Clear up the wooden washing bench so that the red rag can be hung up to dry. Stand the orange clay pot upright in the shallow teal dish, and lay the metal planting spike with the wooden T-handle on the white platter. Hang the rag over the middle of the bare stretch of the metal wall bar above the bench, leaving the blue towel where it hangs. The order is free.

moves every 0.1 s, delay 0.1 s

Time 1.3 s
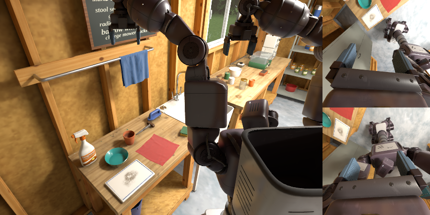C533 R582559449500600500600500504094e657545421 L463548450500600501600500505094e528546414

hold
L499508504
L498521509500501501494
L496536517500502501500
L495546522500503501496e518507522
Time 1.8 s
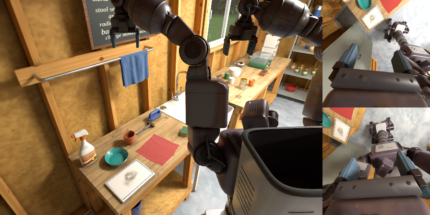C533 R582559449500600500600500504094e657545421 L462553453499600501600501504088e530546415

L494552524500504501500e516509524
L494554525501504502496e513509521
L494554524501504502500e511512525
L494553524501503502496e510515531
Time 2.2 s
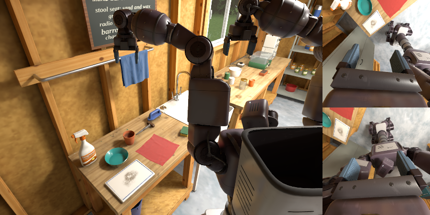C533 R582560450500600500600500504094e657545421 L460574463497600502600503499080e536549424

L494553525500503502500e506515529
L494554526500503502496e502514523
L494554524501504502500e499514521
L494553523501503502497e497515521
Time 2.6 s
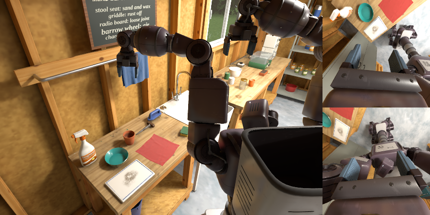C533 R582560450500600500600500504094e657545421 L457596473495600502600506494072e538555435

L494553524501503502500e495515522
L494553525500503502496e493517522
L494554525501504501500e491518522
L494554525501504501496e490520522
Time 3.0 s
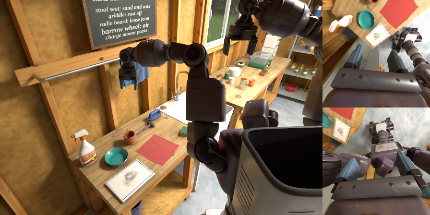C533 R582559449500600500600500504094e657545421 L454617483492600503599508490065e537561444

L494553524501503502500e494527528
L494553524500503502496e497534533
L494553525500503502500e500543538
L493553525501504502496e500545536
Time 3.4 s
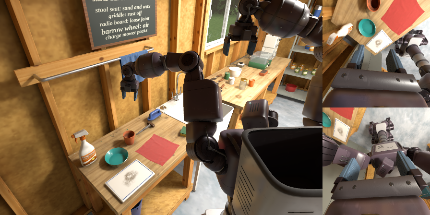C533 R582559449500600500600500504094e657545421 L452639493491599504598510485057e534572455

L493554524501504502500e500551535
L493553524501503501496e498552531
L494553525501503502500e498552527
L493553525501503502497e496552523
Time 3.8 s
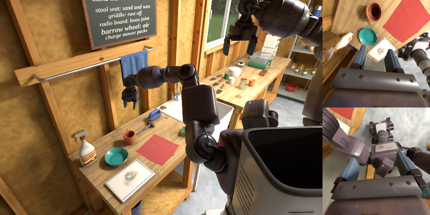C533 R582559449500600500600500504094e657545421 L449661503489599505597512480049e533592469

L494553524501503502500e493550519
L493551523501503502500e493549515
Re499501500 L495543519501503501500e493541510
L496533515501502501500e494533507
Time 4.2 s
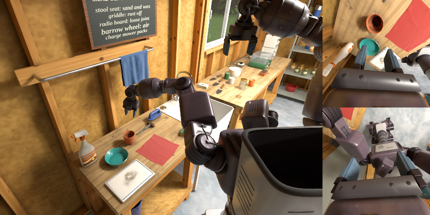C533 R582560449500600500600500504094e657545421 L446682513486599506596515476046e531613477

L497518509e497521504
L499508503500501501497e500511502
L500501500500501500497
L500499501500500500500
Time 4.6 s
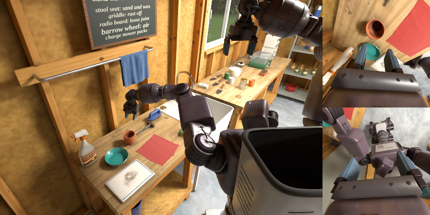C533 R582559449500600500600500504094e657545421 L446689516485599507595516474046e529623479

hold
hold
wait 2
R500501500
R500505501e504510520 L500505500e503510502
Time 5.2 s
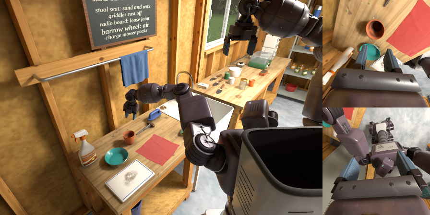C533 R582559449500600500600500504094e657546421 L446689516486599507595516474043e529623479

R500512502e505525538 L500513500e505523505
R501521506499500500500e503538547 L500523501499500500500e506535508
R500527507e500544546 L500529502e506539509
R499531504499500500500e499545545 L499532501e506541510
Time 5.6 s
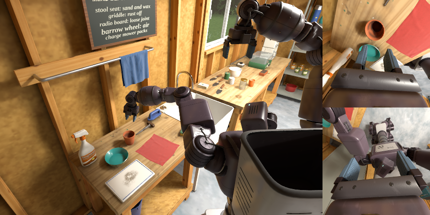C533 R582564450500600500600500504094e658554433 L446694516486599507595516474043e531631481

R500527501499500500500e498539535 L500529499500500500500e505537511
R501524501e498532524 L500525499e505533511
R501522502e499527516 L500523501499500500500e505530512
R500524501e499525514 L500524500e505532513
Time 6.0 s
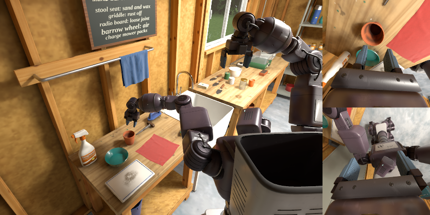C533 R582575452500600499600500504094e658570447 L446706517486599506595516474043e533646485

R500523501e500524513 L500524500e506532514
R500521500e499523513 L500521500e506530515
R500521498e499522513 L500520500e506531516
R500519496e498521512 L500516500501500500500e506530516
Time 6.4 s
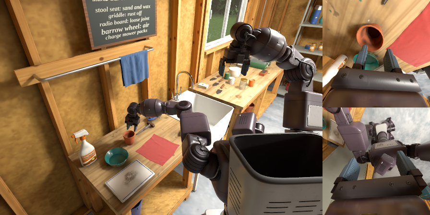C533 R582585452500600499600500504094e658580453 L446716517486599505595515474043e535659491

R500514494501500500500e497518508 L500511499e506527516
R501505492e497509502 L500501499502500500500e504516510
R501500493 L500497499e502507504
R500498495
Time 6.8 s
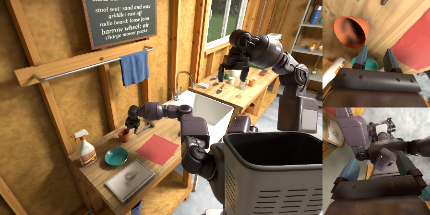C533 R582591451500600500600500504094e657587457 L446720517486599507595515474043e537669497

hold
hold
hold
L491503506
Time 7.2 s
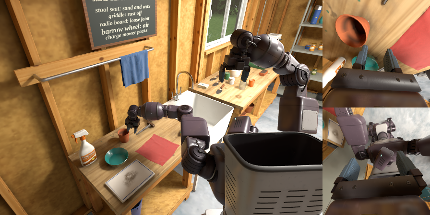C533 R582590449500600500600500504094e657587456 L446719516486599507595516474043e537669497

L481505511
L474512516
L475518518499500500500
L483524512
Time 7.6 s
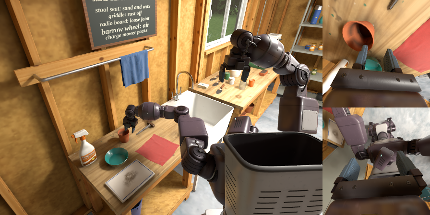C533 R582590449500600500600500504094e657587456 L440721520486599507595516474043e530671496

L493528504
L499527500
L500523500
L500519500
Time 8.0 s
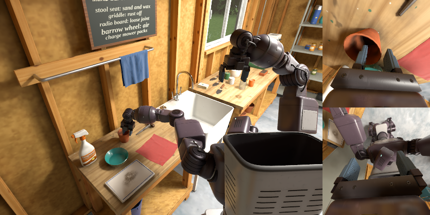C533 R582590449500600500600500504094e657587456 L435732523486599506595515474043e524678495

L500516500
L500508500
hold
hold
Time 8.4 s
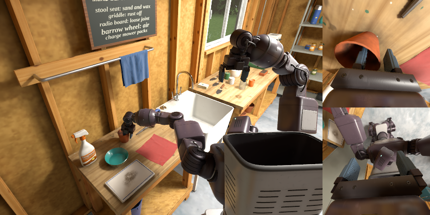C533 R582590449500600500600500504094e657587456 L435738523486599507595515474043e524681495

L500501500500500500460
L500501500500500500460
L500501500500500500460
L501500500500500500461
hold
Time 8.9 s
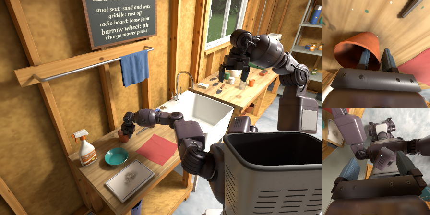C533 R582590449500600500600500504094e657587456 L435738523486599507595515474024e524681495

L500500500
hold
hold
L500493500
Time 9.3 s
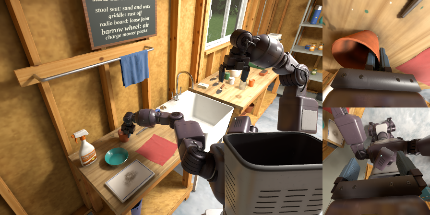C533 R582590449500600500600500504094e657587456 L435738523486599507595515474010e524681495

L500480500
L500469500
L500467500
L500477500
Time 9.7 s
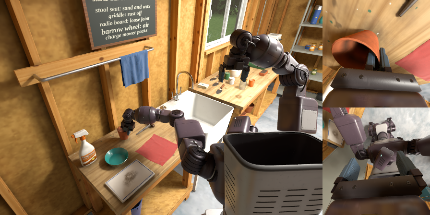C533 R582590449500600500600500504094e657587456 L435730523486599507595515474010e525677495

L500489501
hold
hold
hold
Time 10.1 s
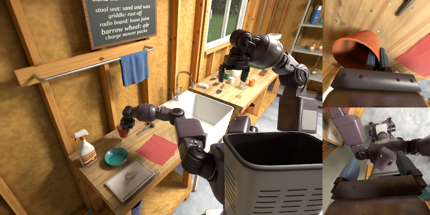C533 R582590450500600500600500504094e657587456 L435726523486599506595515474010e525674496

L499489489500497500500
L498481478500494500500
L497479461500491500500
L497486450500489501500
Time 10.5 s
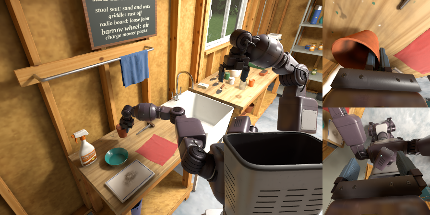C533 R582590449500600500600500504094e657587456 L435721518486599506597515479010e526672496

L496493442500488501500
L495498441500489500500e498494500
L495501439499489500500e493495499
L495504441499488500500
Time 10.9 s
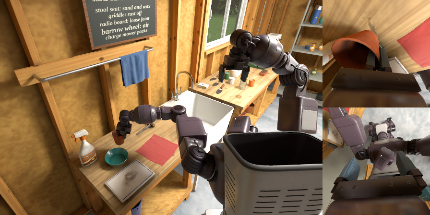C533 R582590450500600500600500504094e657587456 L433718495485599504599516495010e527669496

L497517450499490500500
L497531461500493500500
L498537478
L499532491
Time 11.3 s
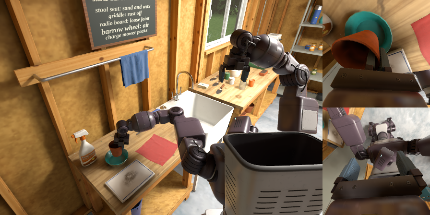C533 R582590449500600500600500504094e657587456 L431727476484599502599516507010e523672495

L501523499499500500500
L501516500499500500534
L500508500
L500504500
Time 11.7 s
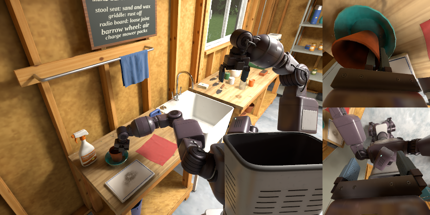C533 R582590449500600500600500504094e657587456 L431736475485599501599515507010e522678495

hold
hold
hold
hold
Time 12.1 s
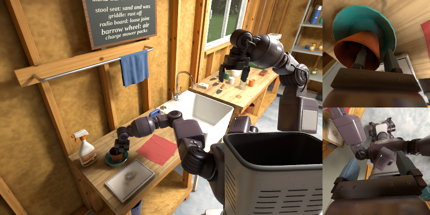C533 R582590449500600500600500504094e657587456 L431736475484599501599515507044e522679495

hold
hold
L500485500
L501471502
L505463513501503499500
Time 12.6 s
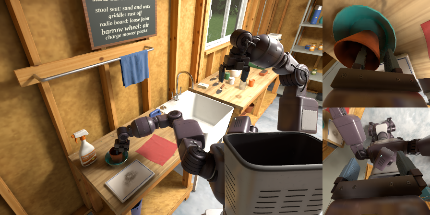C533 R582590449500600500600500504094e657587456 L431735475485599501599515507044e522678495

L511468526502507498500
L517482542502511497500
L521496551502513497500
L524504556502514497500
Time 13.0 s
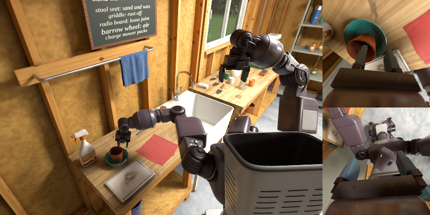C533 R582590449500600500600500504094e657587456 L435722484487599504599513499044e527670496

L524505556502514496500
L524506556502514496500
L524506556502515496500
L524506556503515496500
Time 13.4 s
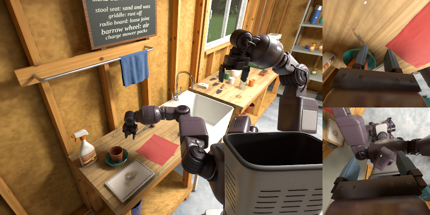C533 R582590449500600500600500504094e657587456 L445724507493599508598508480044e534670497

L524505556503515496500
L524505556503514496500
L524505556503514496500
L524505556503514496500
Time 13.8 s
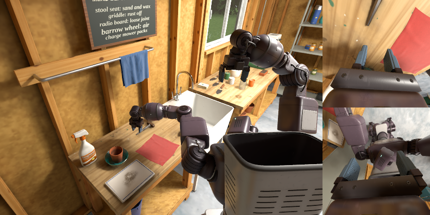C533 R582590449500600500600500504094e657587456 L455726530501599512592504460044e536670497

L524505555503514496500
L523505554502514496500
L521504550502513497503
L516503541502511497500
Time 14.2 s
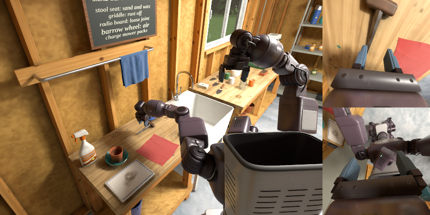C533 R582590449500600500600500504094e657587456 L465728552509599514582501443044e532672496

L512502529502508498500
L505502515
hold
L499500500
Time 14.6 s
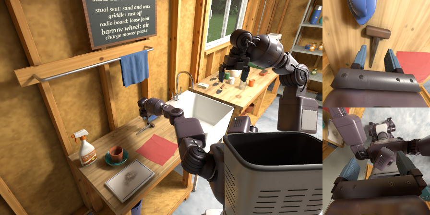C533 R582590449500600500600500504094e657587456 L471729565513598514574499433047e524674495

hold
hold
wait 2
L499511500501501500500
L499523500
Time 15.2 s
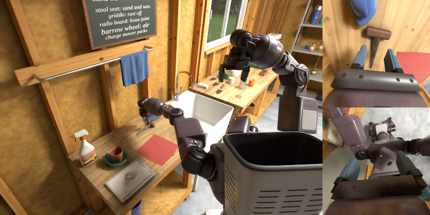C533 R582590449500600500600500504094e657587456 L471729565513598514575500434047e524674495

L499532499500501500500
L499530500
L499526499
L500521500
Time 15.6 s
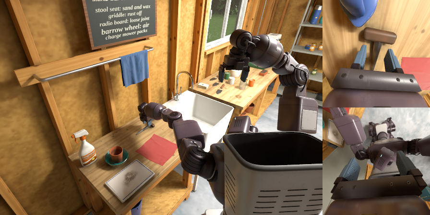C533 R582590450500600500600500504094e657587456 L470741565513598515574500432047e522680495

L500518500
L500515500
L499509500
hold
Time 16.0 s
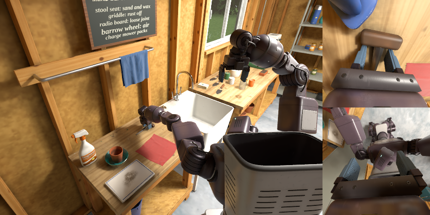C533 R582590449500600500600500504094e657587456 L470748565513598515574500433047e520685494

L500499500
L501500500500500500460
L501500500500500500460
L500500500500500500460
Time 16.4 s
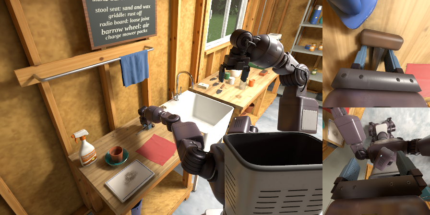C533 R582590449500600500600500504094e657587456 L470748565513598515574500433047e520685494

hold
L500500500500500500466
L500500500
L500498500
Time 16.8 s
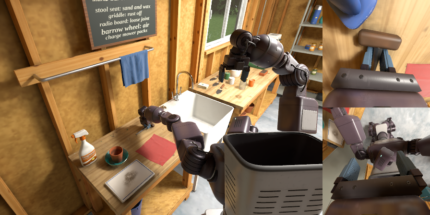C533 R582590449500600500600500504094e657587456 L470748565513598515574500433022e520685494

L500486500
L500473500
L500467500
L500473500
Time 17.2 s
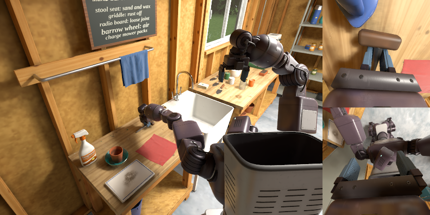C533 R582590449500600500600500504094e657587456 L470741565513598515574500433022e522682494

L500484500
hold
hold
hold
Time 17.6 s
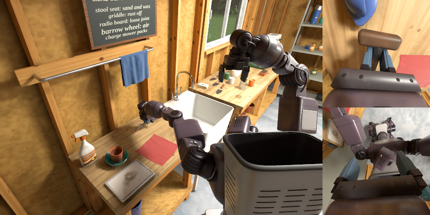C533 R582590450500600500600500504094e657587456 L470736565513598515574500433022e523678495

hold
L499488493
L499475484
L499462472500499500500e527470504
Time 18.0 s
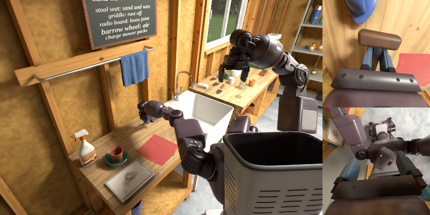C533 R582590450500600500600500504094e657587456 L470733563513598515574500433022e524677495

L498462461e529469503
L496472451e530474501
L495486444499499500500
L495495441
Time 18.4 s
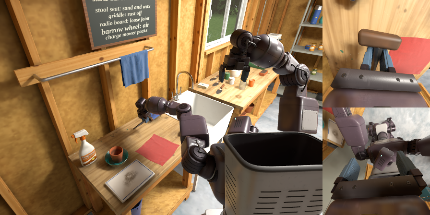C533 R582590449500600500600500504094e657586456 L469720547513598516575501434022e536666496

L495498439499499500500
L495499438
L494500438499499499500
L495500439
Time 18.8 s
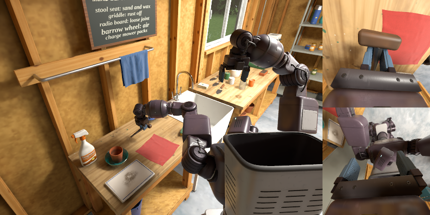C533 R582590449500600500600500504094e657587456 L466719523513598516576501435022e544662496

L495500439499499500500
L495500439499499500500
L494500439e491495500
L494500439499499500500e486495500
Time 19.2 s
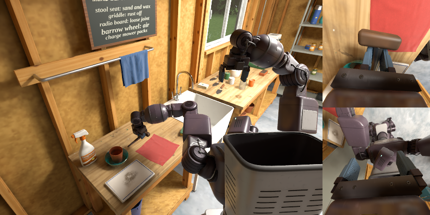C533 R582590449500600500600500504094e657587456 L464719498513598516577500436022e544661496

L494500439e482496500
L495500439499499500500
L494500439
L494500439500499499500
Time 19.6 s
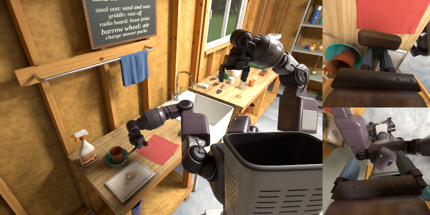C533 R582590449500600500600500504094e657587456 L462719474512598515578500437022e538659496

L494501440500499499500
L495508443
L496517448499499500500
L497534464
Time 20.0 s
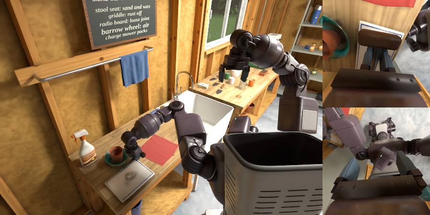C533 R582590449500600500600500504094e657587456 L460722450513598516578500438022e524661495

L498546481
L500546494
L500536498
L501524500
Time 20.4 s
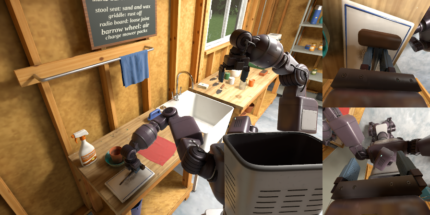C533 R582590450500600500600500504094e657587456 L459738443513598515579499438022e515671493

L500516500500500500524
L500508501
L500503500
hold
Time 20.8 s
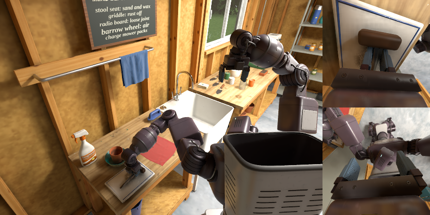C533 R582590449500600500600500504094e657587456 L459744443513598515579500438022e514676493

hold
hold
hold
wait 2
L500487500
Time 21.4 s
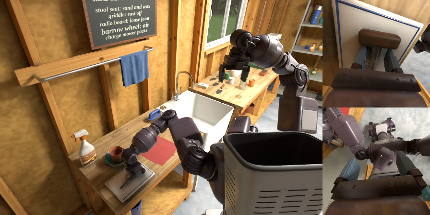C533 R582590449500600500600500504094e657587456 L459744443513598515579500438046e514676493

L500474502
L502464509500499501500
L505465519499499501500
L508477534498499502500
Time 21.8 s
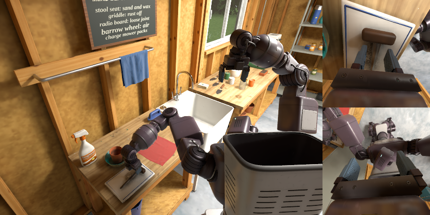C533 R582590449500600500600500504094e657587456 L459736444512598515579500439046e516671494

L510493546497499502497
L512502553496499503497e549497505
L512503553496499503500
L512502552497498503500
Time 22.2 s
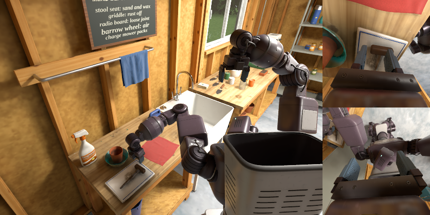C533 R582590450500600500600500504094e657587456 L463730461509599512580500440046e533666496

L512503552497498503500
L512503553497498503500
L511503550497499502500
L507502532e517510498
